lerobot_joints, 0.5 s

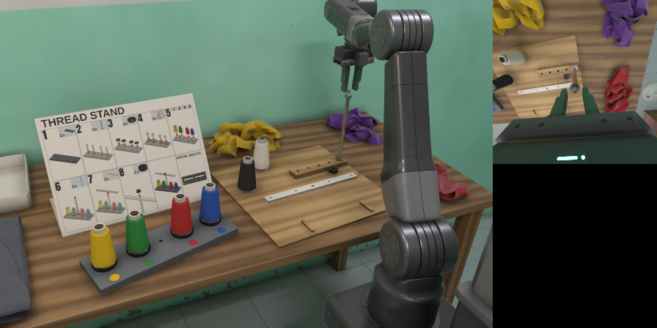R joints 14 38 48 0 94 -14, 618 -206 273, 0 0 -100, 0 -100 0, 28. Torso joints 357. Base. Camera -488 649 777, 78 -37 -50, -41 -91 3
{"j1.pos": 13.9, "j2.pos": 38.4, "j3.pos": 48.1, "j4.pos": -0.1, "j5.pos": 93.5, "j6.pos": -13.7, "grip.pos": 26, "t1.pos": 356.5, "forward.pos": 0.0, "left.pos": 0.0, "turn_left.pos": 0.0}

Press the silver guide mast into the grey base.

{"j1.pos": 13.9, "j2.pos": 38.6, "j3.pos": 50.1, "j4.pos": -0.1, "j5.pos": 91.3, "j6.pos": -13.8, "grip.pos": 0, "t1.pos": 356.5, "forward.pos": 0.0, "left.pos": 0.0, "turn_left.pos": 0.0}
